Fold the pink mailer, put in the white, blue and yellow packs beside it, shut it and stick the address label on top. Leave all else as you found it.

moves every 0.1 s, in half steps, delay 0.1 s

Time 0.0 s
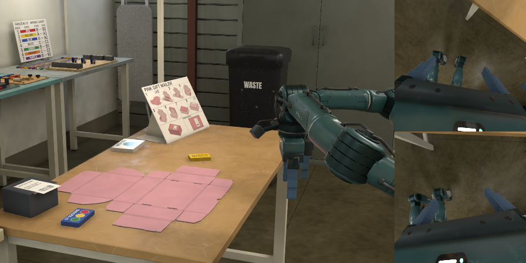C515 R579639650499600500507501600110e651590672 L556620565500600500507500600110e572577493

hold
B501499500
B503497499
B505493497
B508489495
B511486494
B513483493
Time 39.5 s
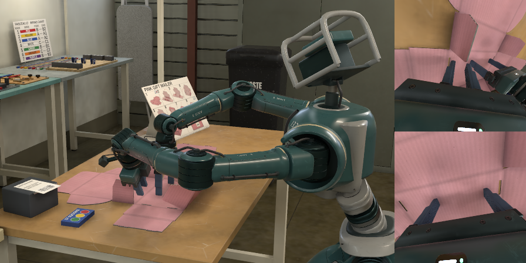C515 R476668689501600501528499596104e538596726 L461656654514586548527450582033e501610570

L509504444475502506500
L508506442475502506521
L510504442477502508500
L510502442477502508521
L510504442475502506500
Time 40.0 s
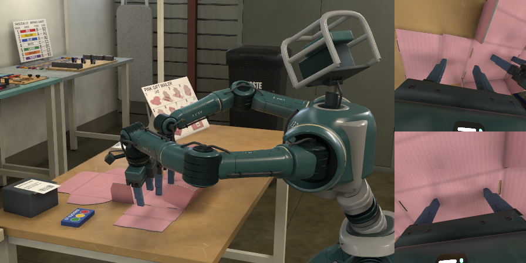C515 R476668689501600501528499596104e538596726 L464656638508596528531471591068e505606563

L508504442475500506522e513482481
L508502442477500508500e517482475
L509502444477502508522
L507502458482502504500
L504502473488500502500
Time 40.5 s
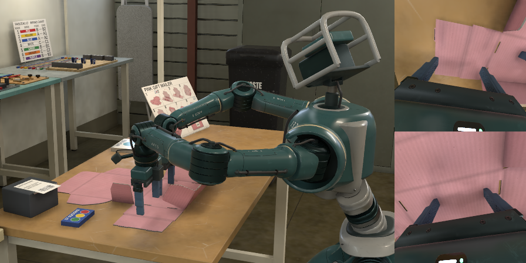C515 R476668689501600501528499596104e538596726 L467656623501600507533493594107e509603557

L500504487
hold
hold
hold
L495538504499502498500
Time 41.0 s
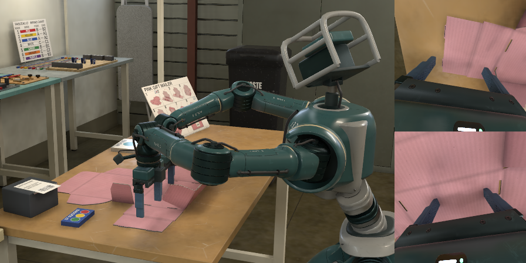C515 R476668689501600501528499596104e538596726 L468656620501600503533497594110e509603556

L494572506
L496564506499502498500
L499534504
L502516512
L504508520
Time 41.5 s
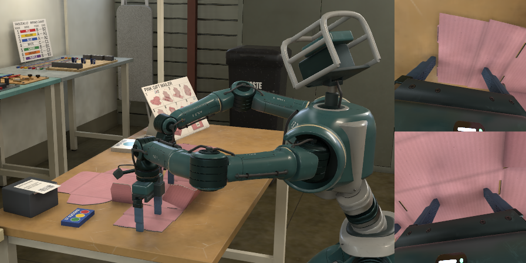C515 R476668689501600501528499596104e538596726 L468667622501600502534498594109e508607558

L504502518
L502494512503500501500
L502482512508500510500
L503468514515500520500e521486470
L503462516522500520500
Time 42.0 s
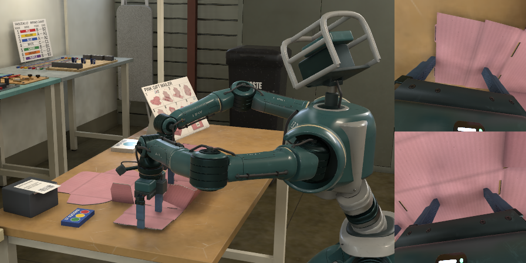C515 R476668689501600501528499596104e538596726 L468664623492600506533497594110e509605555

L503460516527500512500
L503458514532500502500
L501456515537498496500
L501454516539496489500
L501454515538498487500
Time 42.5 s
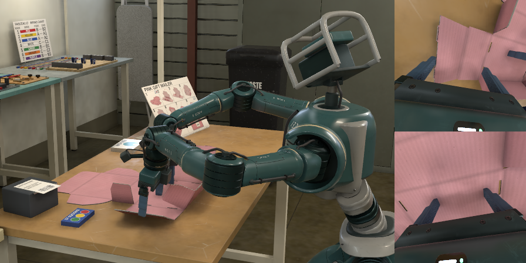C515 R476668689501600501528499596104e538596726 L469652625489594533531472591110e517606546

L501460515537500485500
L500468513536500482497
L500480513528504478500
L501492515518510477485
L501504516506512481500
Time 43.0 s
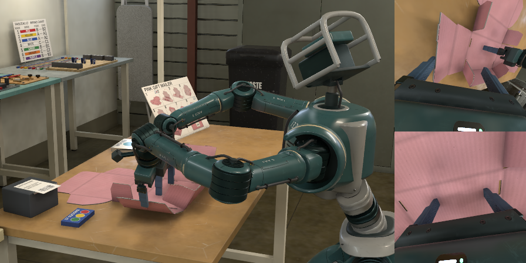C515 R476668689501600501528499596104e538596726 L469644628505583556525445579098e518608544

L504514518499510485478
L504522518494508487500
L501526516490508491478e480494523
L501518516485504499500
L503508514479502505479
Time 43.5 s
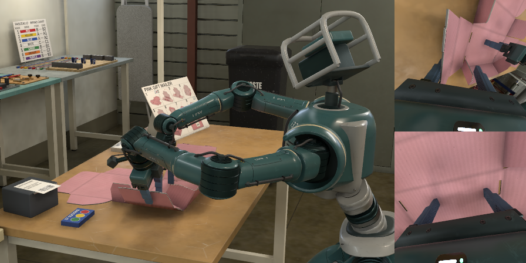C515 R476668689501600501528499596104e538596726 L470648632516585550526448581062e513607550

L503504516475500508500
L505500521477500508479
L511490532481500506500
L518484547487500506486
L527486563497498509500
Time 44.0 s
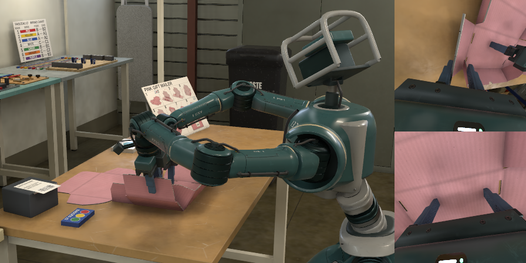C515 R476668689501600501528499596104e538596726 L473645638509594532529467590026e508601558

L527482567505494515507e493482517
L529482568510494516500e496484512
L531488566511494515520e496488512
L529496562513494513500e496490512
L524502553511494509500
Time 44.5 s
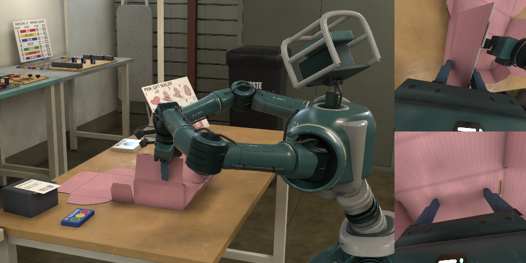C515 R476668689501600501528499596104e538596726 L481641655494592538529465589049e506598563

L513504533508498504500
L503504514
L499504504502500499497
L499502503501500497496
hold
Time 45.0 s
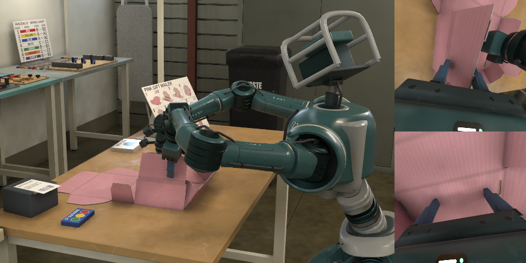C515 R476668689501600501528499596104e538596726 L483641659491591541529463588046e505597564

L496504501
hold
L496504501500500500500
hold
L496504501500500500503
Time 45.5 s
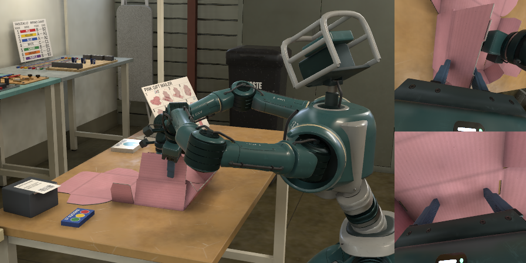C515 R476668689501600501528499596104e538596726 L483641659491591541529463588045e505597564

L492502496499500498500
R500530500 L478490472496504487500
R500532500 L463474445490510476490
R500534500 L456464431489512474500
L459464427493508479500
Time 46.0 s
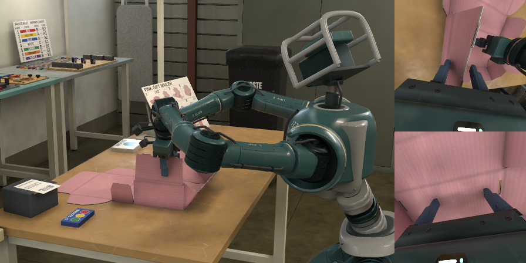C515 R476668689501600501528499596104e538596726 L477636649506593535529464589039e506597563

R500536500 L462462426500504487500
L467462427504504494506e521494468
L469464439504510501500
L466470456501520504507
L473488482496536512500
